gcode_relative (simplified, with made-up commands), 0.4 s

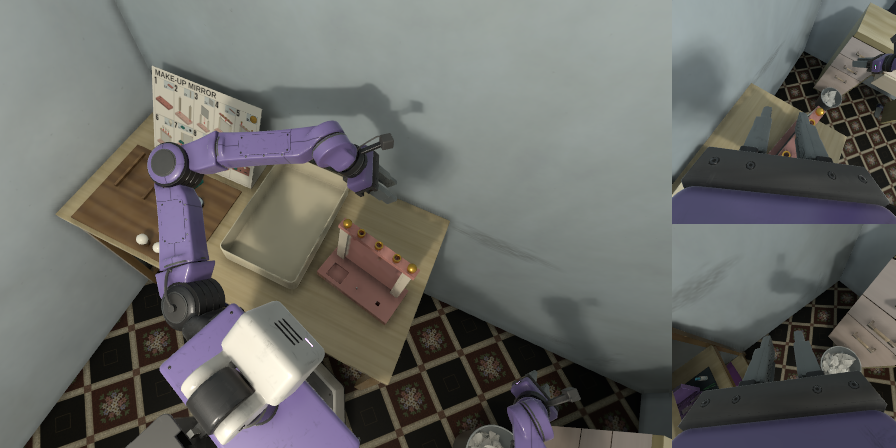R 553 -440 925, 70 -12 -71, -17 -98 -1, 30. L 549 131 1206, 45 -54 -71, -76 -65 0, 35. Base. Camera 116 -76 1935, 34 28 -89, 70 -71 4

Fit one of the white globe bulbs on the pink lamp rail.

T1 G91 G1 X0.5 Y0.3 Z0.3
M100 (base) -7.8 -0.2 3.6
